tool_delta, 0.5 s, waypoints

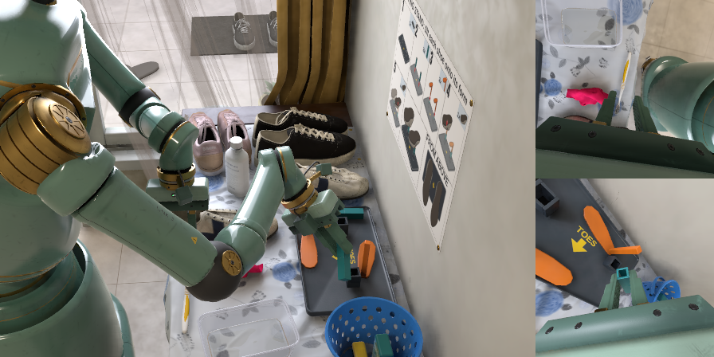R 142 921 914, 60 77 -23, 68 -64 -35, 17. L -164 887 900, 1 96 -27, -100 0 -5, 30. Base. Camera 1028, 0 63 77, 100 0 0

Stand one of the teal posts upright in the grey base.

R503515495498523564483 L500500500 B500500500
